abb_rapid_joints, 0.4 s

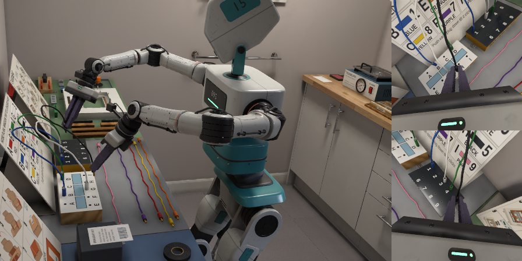R joints 101 53 -104 80 -76 54 -21, 643 -285 118, 45 31 -84, 68 -73 9, 10. L joints 106 35 -107 101 -101 54 33, 580 81 118, 48 -26 -84, -61 -79 -10, 10. Torso joints 352. Base. Camera 768 1420 840, -34 -86 -39, -94 33 10
T_ROB_R: MoveAbsJ [101.5,53.1,-104.4,79.7,-75.9,53.6,-21.0], vmax, fine, tool0;
T_ROB_R: g_MoveTo 9.5;
T_ROB_L: MoveAbsJ [105.5,35.2,-106.7,101.4,-101.4,54.3,33.2], vmax, fine, tool0;
T_ROB_L: g_MoveTo 9.5;
Set_torso [351.9];
Set_base [0.0,0.0,0.0];

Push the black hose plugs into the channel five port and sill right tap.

T_ROB_R: MoveAbsJ [93.4,56.5,-101.9,81.3,-73.3,38.1,-19.2], vmax, fine, tool0;
T_ROB_R: g_MoveTo 0.3;
T_ROB_L: MoveAbsJ [97.4,38.2,-106.3,105.3,-123.1,44.0,53.9], vmax, fine, tool0;
T_ROB_L: g_MoveTo 0.3;
Set_base [-0.1,0.0,0.0];
